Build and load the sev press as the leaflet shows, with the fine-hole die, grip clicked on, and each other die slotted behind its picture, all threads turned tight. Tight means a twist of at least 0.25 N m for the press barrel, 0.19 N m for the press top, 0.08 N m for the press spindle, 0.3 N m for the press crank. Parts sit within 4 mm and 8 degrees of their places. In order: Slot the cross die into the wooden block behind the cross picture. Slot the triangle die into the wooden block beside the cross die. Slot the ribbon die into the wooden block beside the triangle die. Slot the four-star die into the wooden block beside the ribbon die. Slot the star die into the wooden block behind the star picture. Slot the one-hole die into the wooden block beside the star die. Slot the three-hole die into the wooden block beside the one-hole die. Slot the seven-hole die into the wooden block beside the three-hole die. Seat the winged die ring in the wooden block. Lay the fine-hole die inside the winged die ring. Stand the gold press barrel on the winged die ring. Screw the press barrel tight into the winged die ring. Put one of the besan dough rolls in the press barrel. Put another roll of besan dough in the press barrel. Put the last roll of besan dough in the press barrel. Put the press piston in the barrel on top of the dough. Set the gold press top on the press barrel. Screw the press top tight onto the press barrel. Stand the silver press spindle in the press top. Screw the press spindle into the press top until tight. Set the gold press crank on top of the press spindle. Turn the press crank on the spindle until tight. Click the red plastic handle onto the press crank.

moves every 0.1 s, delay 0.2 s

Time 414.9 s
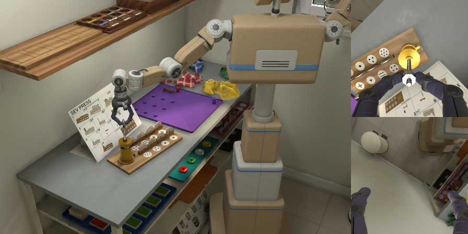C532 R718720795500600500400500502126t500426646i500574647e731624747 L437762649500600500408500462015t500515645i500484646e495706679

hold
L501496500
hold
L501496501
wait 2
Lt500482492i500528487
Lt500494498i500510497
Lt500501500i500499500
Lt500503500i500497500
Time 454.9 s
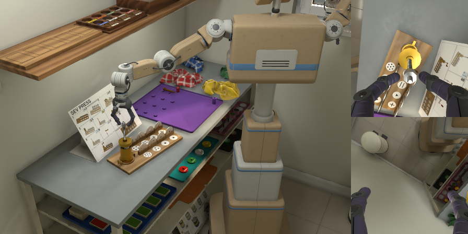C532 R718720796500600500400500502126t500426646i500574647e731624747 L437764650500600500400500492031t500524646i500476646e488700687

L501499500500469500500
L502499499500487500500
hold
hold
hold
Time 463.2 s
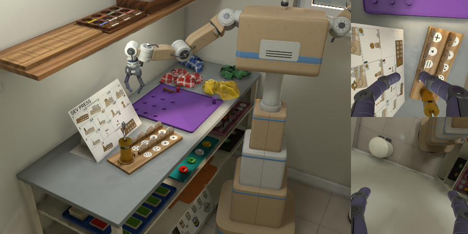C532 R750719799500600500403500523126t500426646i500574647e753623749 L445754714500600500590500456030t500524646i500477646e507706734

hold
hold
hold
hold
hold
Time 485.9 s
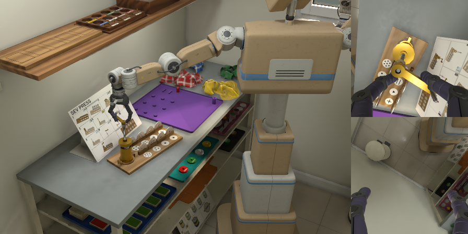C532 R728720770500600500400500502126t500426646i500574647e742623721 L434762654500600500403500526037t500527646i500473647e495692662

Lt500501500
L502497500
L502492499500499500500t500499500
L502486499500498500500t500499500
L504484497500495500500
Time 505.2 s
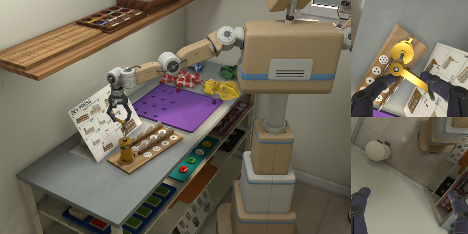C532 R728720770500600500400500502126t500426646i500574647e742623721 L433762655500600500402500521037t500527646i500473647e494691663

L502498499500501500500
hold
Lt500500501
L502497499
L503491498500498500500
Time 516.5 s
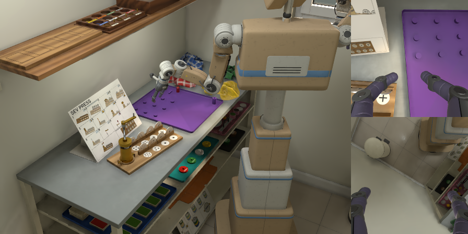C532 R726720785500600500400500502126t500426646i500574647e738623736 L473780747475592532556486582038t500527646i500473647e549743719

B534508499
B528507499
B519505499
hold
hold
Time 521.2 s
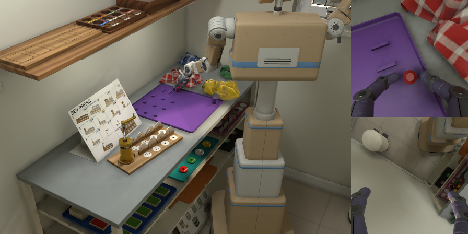C532 R723720801500600500400500503126t500426646i500574647e735623752 L505816837466584542578500562034t500526646i500475647e549735758

hold
Lt500495500i500505500
Lt500495500i500505500
L500499499t500495500i500505500
Lt500495500i500505500
L500498499t500497500i500501500
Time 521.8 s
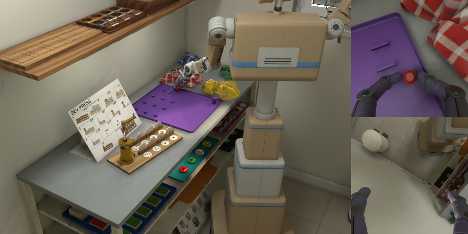C532 R723720801500600500400500503126t500426646i500574647e735623752 L505816837467584542578500562019t500518646i500482647e549734758

Lt500491496i500514494
Lt500482491i500528486
Lt500476487i500537479
hold
L500497498
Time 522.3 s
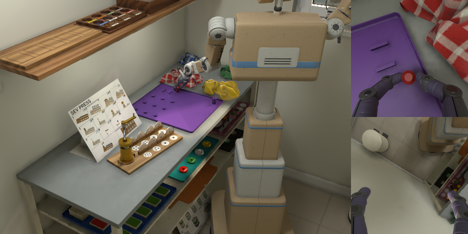C532 R723720801500600500400500503126t500426646i500574647e735623752 L505816837467584542578500562014t500515645i500484646e549734758

L500496498
L500495499
L500492499
L500490499
L500489499
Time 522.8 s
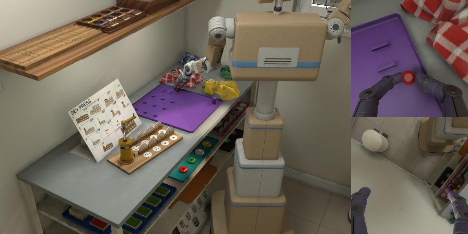C532 R723720801500600500400500503126t500426646i500574647e735623752 L505814837467584542578500562014t500514645i500484646e550735757

L500488499e499502497
L499488498
L499491498
L500493499
hold
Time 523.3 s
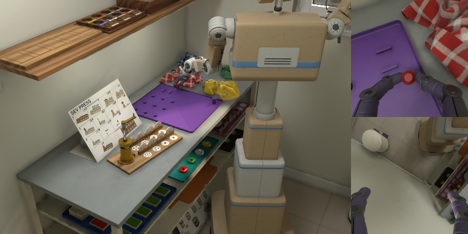C532 R723720801500600500400500503126t500426646i500574647e735623752 L505809837467584542578500562014t500514645i500484646e551737755

hold
hold
L495494486498497500500
L490490472497494500500
L485489460496493501500
L481490455495492501500
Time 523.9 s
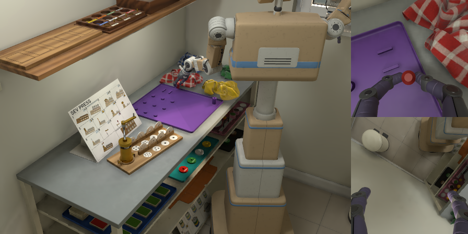C532 R722720802500600500400500503126t500426646i500574647e735623752 L503806831465585538576502566014t500514645i500484646e552738751

L478491452495490501500
L475493450495490501500
L474494449495490501500
L473494451496490501500e490505476
L472495450497490502500
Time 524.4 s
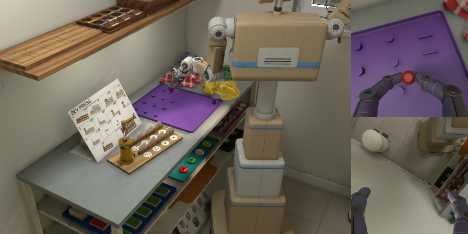C532 R723720801500600500400500503126t500426646i500574647e735623752 L492803808459587527565508575014t500514645i500484646e551743737

L472495450497491502500
L473495449497491501500
L473494450497490501500
L474493450497490501500
L474493449498491502500
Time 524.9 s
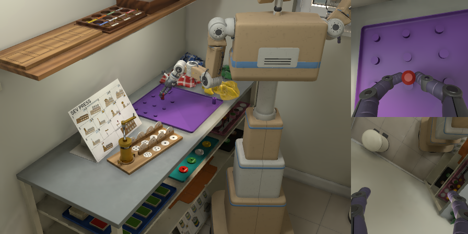C532 R722720801500600500400500503126t500426646i500574647e735623752 L476800779453587513549514586014t500514645i500484646e548745725

L475491450499491502500e496499480
L477490450499490502500
L478488450499490501500
L479486450499490501500
L481484450499490502500
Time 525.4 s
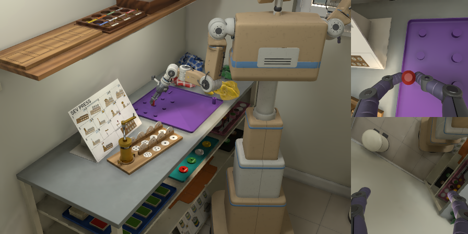C532 R722720801500600500400500503126t500426646i500574647e735623752 L463795752450586502533517593014t500514645i500484646e547744715

L482481449500489502500
L485479450500490502500
L487477450500490502500
L489475449501489502500
L491473450501489502500
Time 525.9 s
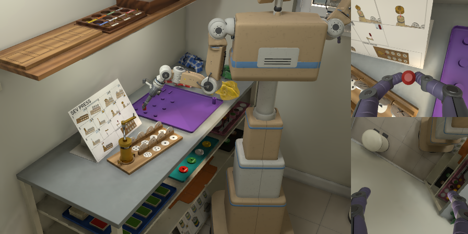C532 R722720801500600500400500503126t500426646i500574647e735623752 L454785726448585493515518597014t500514645i500484646e548744712

L493471452501489502500
L494469451501489502500
L497468453502489501500
L499467453502489501500
L500465453502488501500
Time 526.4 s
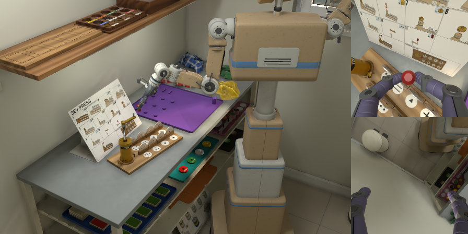C532 R722720801500600500400500503126t500426646i500574647e735623752 L451770700447584485495514599014t500514645i500484646e543743711

L502465454503488501500
L505465455504487501500e483493481
L506466457504486501500e484491478
L507469459505484501500
L507476464505483501500
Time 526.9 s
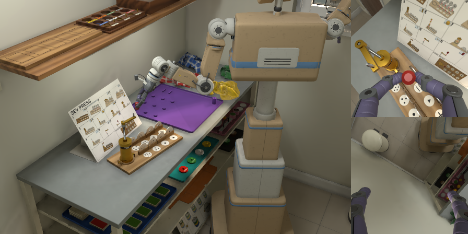C532 R722720801500600500400500503126t500426646i500574647e735623752 L452753678449584480475508596014t500514645i500484646e534740703

L505491476504486501500
L503505488503490500500
L501507496502495500500
hold
hold
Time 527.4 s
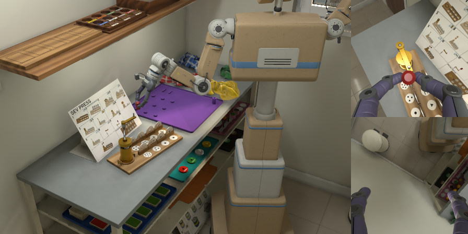C532 R722720801500600500400500503126t500426646i500574647e735623752 L455747665454585475452500588014t500514645i500484646e531737696

hold
L497500497
L494501495499500500500
L490502494
L489502494499500500500
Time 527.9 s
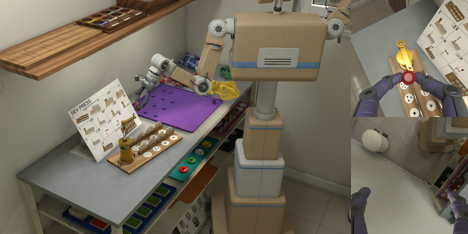C532 R722720801500600500400500503126t500426646i500574647e735623752 L453748664453585474452500588014t500514645i500484646e531737697

L490502495
L493501496499500500500
L497501497
L500501498
L500502499
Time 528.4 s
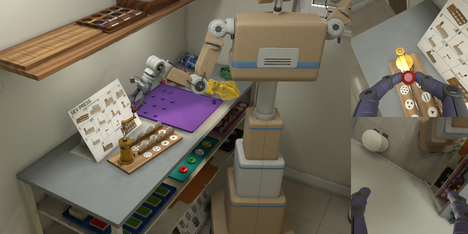C532 R722720801500600500400500503126t500426646i500574647e735623752 L449749663454584473452502588014t500514645i500484646e527736697

L500503499
L501503499
L501503498
L500504498
L500505499
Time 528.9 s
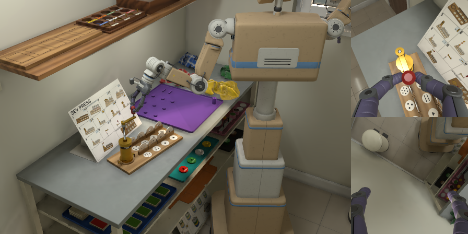C532 R722720801500600500400500503126t500426646i500574647e735623752 L449751663454584473452502588014t500514645i500484646e528737698

L501506499
L501505499
L500504499
L500503499
hold
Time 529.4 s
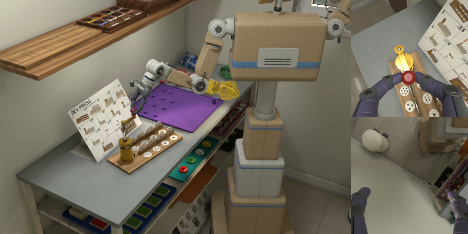C532 R722720801500600500400500503126t500426646i500574647e735623752 L449754663454584473452502588014t500514645i500484646e528737701

hold
hold
L501502499
L501505499
L500505499
L500505499
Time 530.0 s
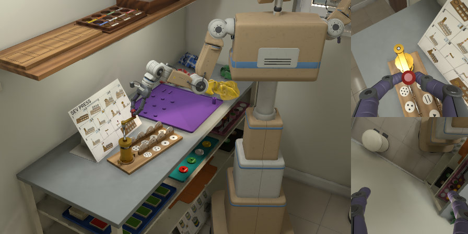C532 R722720801500600500400500503126t500426646i500574647e735623752 L449756663453584473452502588013t500514645i500484646e529738702

L500507498
L500508498
L500509499
L499510499
L499510498
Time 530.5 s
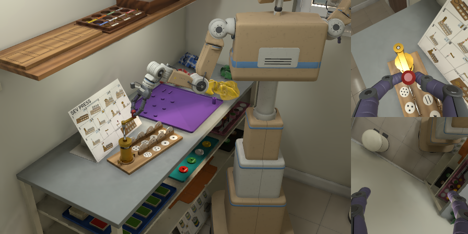C532 R723720801500600500400500503126t500426646i500574647e735623752 L449757663453584472452502588013t500514645i500484646e529738703

hold
hold
L499504498
L499500499
L499499499
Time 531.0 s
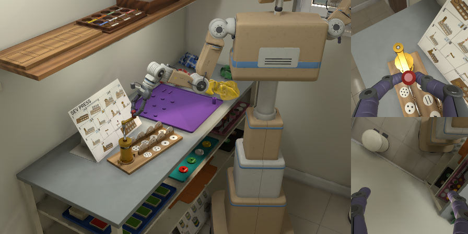C532 R723720801500600500400500503126t500426646i500574647e735623752 L449757663453584472452502588013t500515645i500485645e528738703

L500498498
L500497499
L500496499
hold
hold
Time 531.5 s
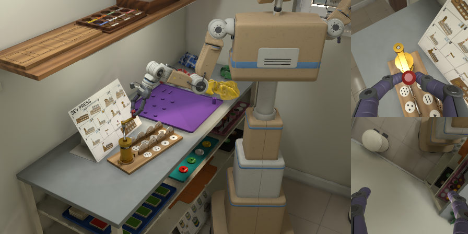C532 R722720801500600500400500503126t500426646i500574647e735623752 L449756663454584473452502588014t500515645i500484646e528738701

hold
hold
L501498499t500488495i500519492
L502499499t500499500i500501500
Lt500502500i500498500
L501500499t500504500i500496500
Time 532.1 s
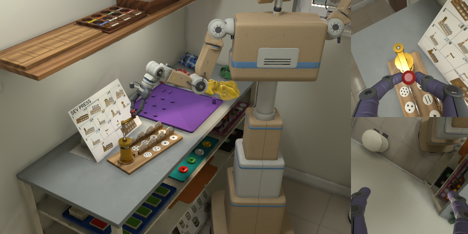C532 R722720801500600500400500503126t500426646i500574647e735623752 L449756662454584473452502588015t500516645i500484646e528738702

L500500499t500508500i500492500
Lt500509500i500492500
Lt500506500
hold
hold
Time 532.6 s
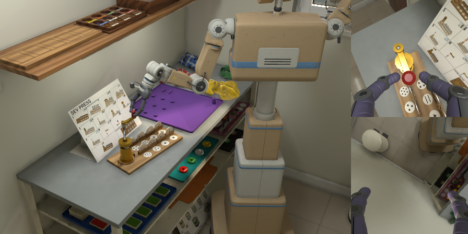C532 R722720801500600500400500503126t500426646i500574647e735623752 L449756663454584473452502588035t500526645i500474646e528738702

hold
L501499499
hold
L501499499
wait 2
L500488499t500507500i500493500
L502477500t500517500i500483500
L510478503501502500500
L520486508503505501500t500510500
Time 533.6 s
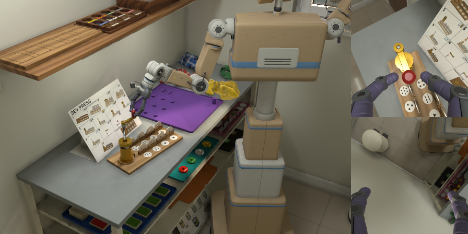C532 R722720801500600500400500503126t500426646i500574647e735623752 L449752663454584472452502588050t500534646i500467646e528737698

L532499514503505500500i500496500
L541511518502502499500
L543517521502499498500
L538517521501497498500
L528515517501496498500
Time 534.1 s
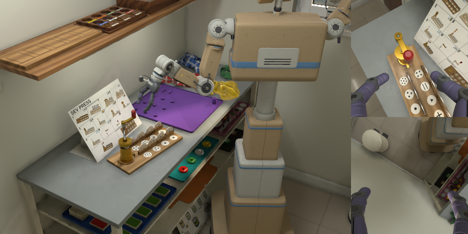C532 R722720801500600500400500503126t500426646i500574647e735623752 L466753671453585478456499590070t500544646i500457646e543742702

L520512512501496498500
L510506506
hold
L499500500500500499500
L499500499
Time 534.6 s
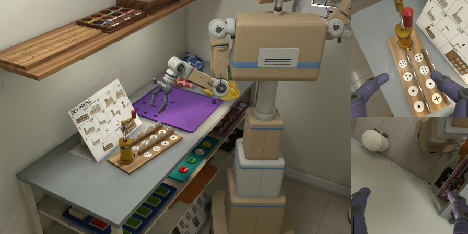C532 R723720801500600500400500503126t500426646i500574647e735623752 L475757677455586476451500587070t500544646i500457647e556742701

hold
hold
hold
hold
L498500499
hold
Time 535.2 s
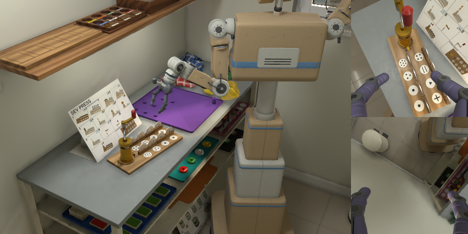C532 R722720801500600500400500503126t500426646i500574647e735623752 L475757677456586475451500587070t500544646i500457647e556742701

L499499499
hold
hold
hold
hold
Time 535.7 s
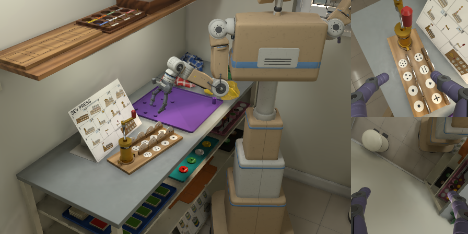C532 R722720801500600500400500503126t500426646i500574647e735623752 L475757677456586475451500587070t500544646i500457647e555742701

hold
hold
hold
hold
hold
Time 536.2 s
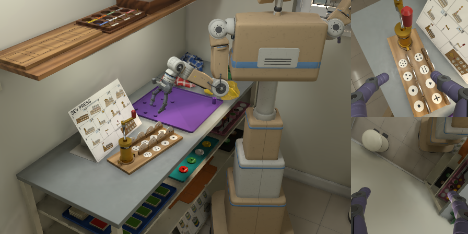C532 R722720801500600500400500503126t500426646i500574647e735623752 L475757677456586475451500587070t500544646i500457647e555742701

done
